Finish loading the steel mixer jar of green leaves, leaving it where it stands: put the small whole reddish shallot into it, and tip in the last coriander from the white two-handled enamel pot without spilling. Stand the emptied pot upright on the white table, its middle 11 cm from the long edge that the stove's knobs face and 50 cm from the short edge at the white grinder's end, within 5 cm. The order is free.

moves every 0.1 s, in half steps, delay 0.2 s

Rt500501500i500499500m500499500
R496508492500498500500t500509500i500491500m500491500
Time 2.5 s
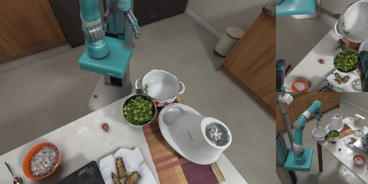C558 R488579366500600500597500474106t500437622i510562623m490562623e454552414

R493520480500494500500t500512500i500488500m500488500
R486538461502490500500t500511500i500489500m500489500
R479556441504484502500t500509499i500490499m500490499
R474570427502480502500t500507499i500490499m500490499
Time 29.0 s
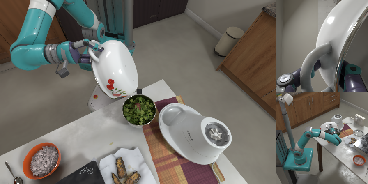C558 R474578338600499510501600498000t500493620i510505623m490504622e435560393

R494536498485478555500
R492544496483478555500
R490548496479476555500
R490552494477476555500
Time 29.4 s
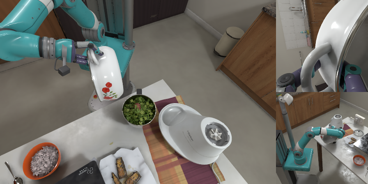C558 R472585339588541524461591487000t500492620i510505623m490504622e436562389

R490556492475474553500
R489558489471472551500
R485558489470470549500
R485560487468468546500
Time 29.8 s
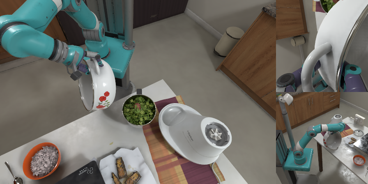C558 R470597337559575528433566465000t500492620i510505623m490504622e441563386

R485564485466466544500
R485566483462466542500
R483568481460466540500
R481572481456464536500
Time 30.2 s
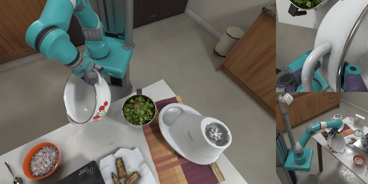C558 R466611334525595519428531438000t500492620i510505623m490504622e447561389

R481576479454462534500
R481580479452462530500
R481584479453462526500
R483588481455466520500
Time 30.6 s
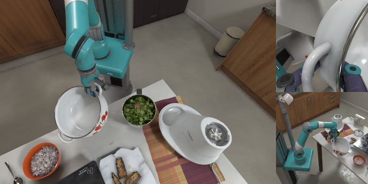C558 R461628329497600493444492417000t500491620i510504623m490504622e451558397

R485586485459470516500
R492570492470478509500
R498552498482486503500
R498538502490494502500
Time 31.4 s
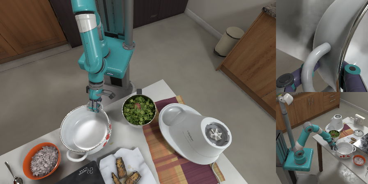C558 R457657323489589455476454415000t500491620i510503623m490503622e453559393

R498498500496500502500
hold
hold
hold
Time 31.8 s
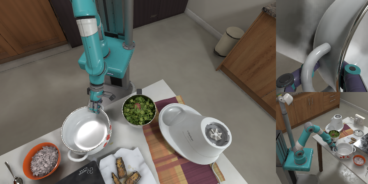C558 R457660324489588454476453415000t500491620i510503623m490503622e453560391

hold
R500496498
hold
hold
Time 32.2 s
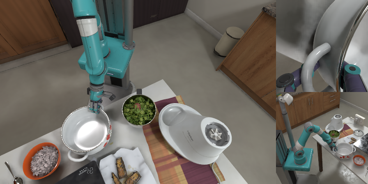C558 R457660324489588454476453415000t500491620i510503623m490503622e453560391

hold
hold
hold
hold
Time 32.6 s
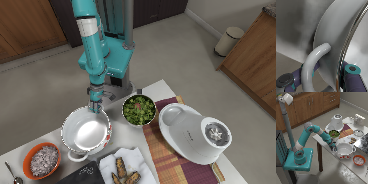C558 R457660323489588454476453415000t500491620i510503623m490503622e453560391

hold
R498500498500500504500t500508497i500488494m500489494
Rt500501500i500499500m500499500
Rt500498500i500501500m500501500
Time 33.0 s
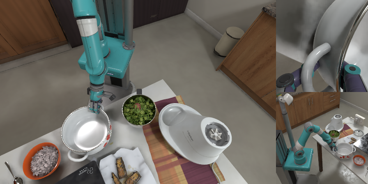C558 R457660323489588454476453415000t500491620i510503623m490503622e453560391

R500498498498500500500t500497500i500503499m500502499
R500500498t500496500i500503499m500503499
Rt500491501i500511500m500511500
Rt500480501i500522500m500522500
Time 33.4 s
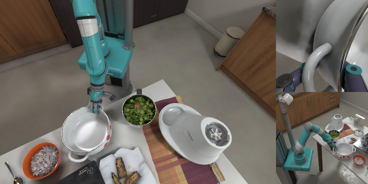C558 R457660323488588454477453415004t500488620i510507623m490506622e454561391

Rt500474501i500524500m500527500
Rt500472501i500527500m500528500
Rt500483500i500520500
Rt500493500
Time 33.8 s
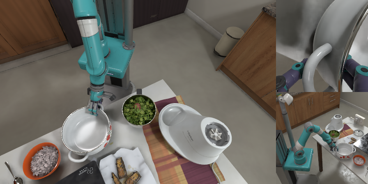C558 R457660323488588454477452415036t500472622i510523623m490523623e454561391

Rt500499500m500505500
hold
hold
R500492504
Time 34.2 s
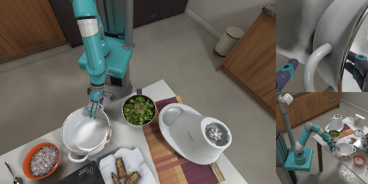C558 R457660323488588454477452415071t500456622i510542623m490542623e454561391

R502480510
R503466516
R505456520
R507450522
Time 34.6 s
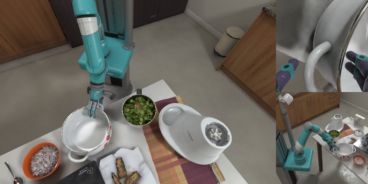C558 R457658324488588454477452415072t500457622i510542623m490542623e453560393

R507448522
R505440520
R503428514
R503422512
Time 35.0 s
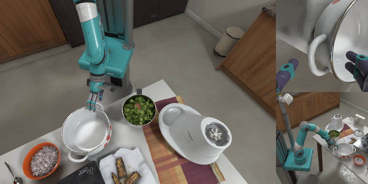C558 R459648329488588453477452415072t500457622i510542623m490542623e452555403

R503422510
R504432508
R504450506
R502472504
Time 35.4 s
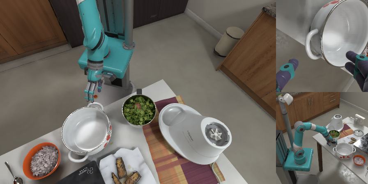C558 R459632332488588453477452415072t500457622i510542623m490542623e449552414

R500488500
hold
hold
hold
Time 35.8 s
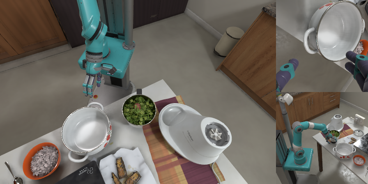C558 R460625333488588454477452415072t500457622i510542623m490542623e448551417

hold
hold
R500502500
hold
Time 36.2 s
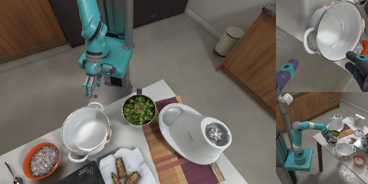C558 R460625332488588454477452415072t500457622i510542623m490542623e448551417

hold
hold
hold
hold
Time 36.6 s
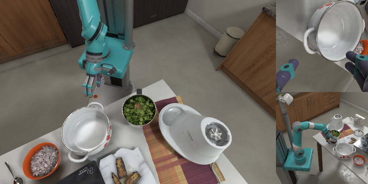C558 R460625332488588454477452415072t500457622i510542623m490542623e448551417

hold
hold
hold
hold
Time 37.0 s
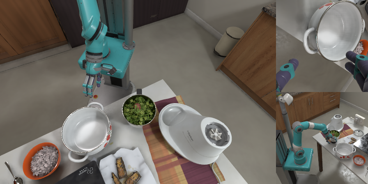C558 R460625332488588454477452415072t500457622i510542623m490542623e448551417

hold
hold
hold
hold
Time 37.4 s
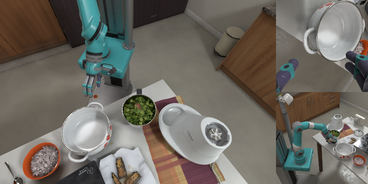C558 R460625332488588454477452415072t500457622i510542623m490542623e448551417

done
